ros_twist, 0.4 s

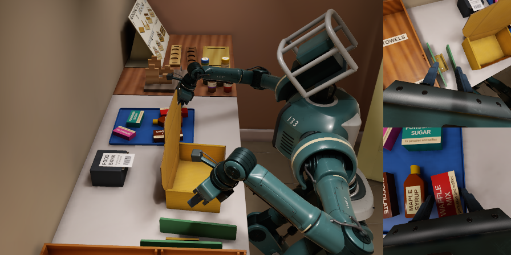R 542 -408 29, 47 8 -88, 17 -98 0, 68. L 407 360 224, 47 -34 -82, -58 -81 0, 41. Base. Camera 380 1213 1005, 4 -84 -55, -100 -5 -1

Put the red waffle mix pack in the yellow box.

right_twist: {linear: {x: 0.000, y: 0.000, z: 0.000}, angular: {x: 0.00, y: 0.00, z: 0.00}}
right_gripper: {position: 0.060}
left_twist: {linear: {x: 0.000, y: 0.000, z: 0.000}, angular: {x: 0.00, y: 0.00, z: 0.00}}
left_gripper: {position: 0.041}
cmd_vel: {linear: {x: 0.000, y: 0.000}, angular: {z: 0.000}}
